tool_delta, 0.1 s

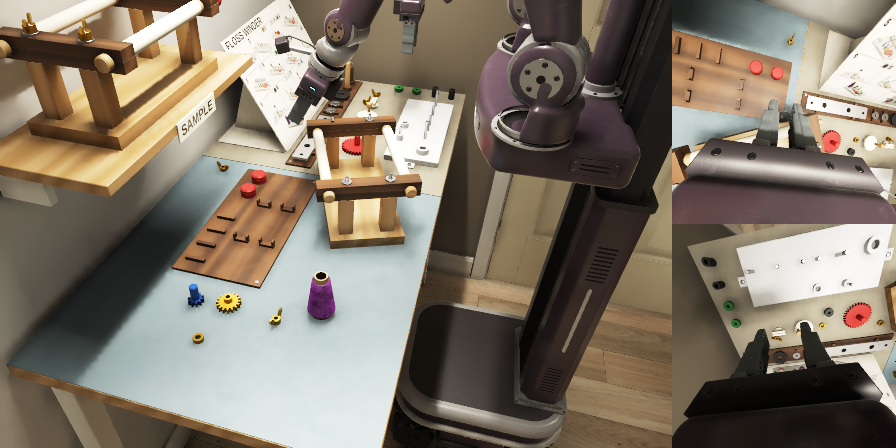R 196 500 1369, 1 100 0, -26 0 -96, 45. L -73 509 1000, -43 87 24, 27 -13 95, 19. Base. Camera 700, 1 63 78, 100 -1 0

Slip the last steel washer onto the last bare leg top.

R500500500 L493513495501491502481 B500500500
